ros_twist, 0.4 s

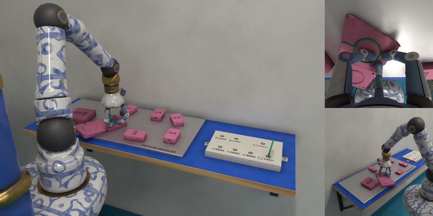R 440 45 15, -1 -1 -100, -49 -87 1, 14, tips 0 -15 132, 13 8 132, -13 8 133. Base. Camera -530 -577 584, 85 35 -40, 38 -92 0

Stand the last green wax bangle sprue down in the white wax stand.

twist: {linear: {x: 0.000, y: 0.000, z: 0.000}, angular: {x: 0.00, y: 0.00, z: 0.00}}
gripper: {position: 0.001}
thumb: {thumb_x: 0.000, thumb_y: 0.016, thumb_z: -0.002}
index: {index_x: -0.015, index_y: -0.008, index_z: 0.000}
middle: {middle_x: 0.015, middle_y: -0.010, middle_z: 0.000}
cmd_vel: {linear: {x: 0.000, y: 0.000}, angular: {z: 0.000}}
